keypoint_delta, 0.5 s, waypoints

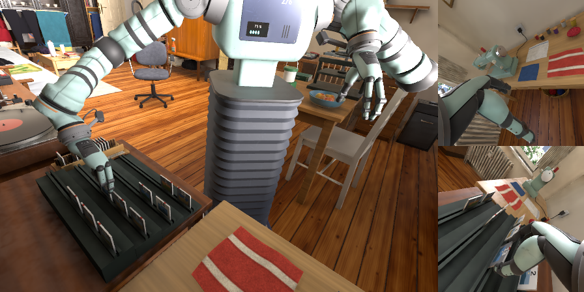R -252 373 401, 0 100 0, 77 0 -64, 31, tips 13 9 105, 13 69 105, 5 36 63. L 312 157 462, 0 100 0, -13 0 99, 81, tips 13 10 103, 18 -89 104, 3 -90 105. Base. Camera 1217, 4 52 85, 100 -7 0

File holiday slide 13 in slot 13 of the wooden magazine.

R500501500511499491487499510t501508499i500490499m500500495 L500500500500500500500500500 B500500500
